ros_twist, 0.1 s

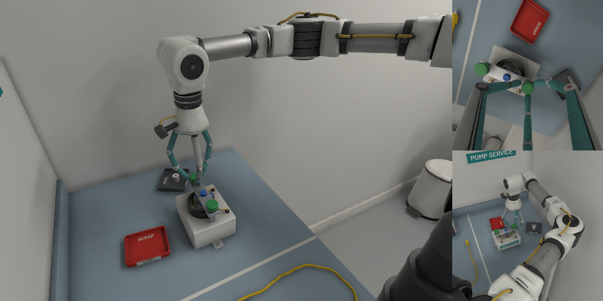R 582 33 118, 0 0 -100, 70 -71 0, 32, tips 0 -23 199, 19 11 199, -19 11 199. Base. Camera 296 476 550, 34 -76 -56, -91 -41 0

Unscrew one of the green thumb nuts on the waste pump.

twist: {linear: {x: 0.001, y: 0.003, z: 0.005}, angular: {x: 0.01, y: 0.00, z: -1.88}}
gripper: {position: 0.032}
thumb: {thumb_x: 0.000, thumb_y: 0.000, thumb_z: 0.000}
index: {index_x: 0.000, index_y: 0.000, index_z: 0.000}
middle: {middle_x: 0.000, middle_y: 0.000, middle_z: 0.000}
cmd_vel: {linear: {x: 0.000, y: 0.000}, angular: {z: 0.00}}
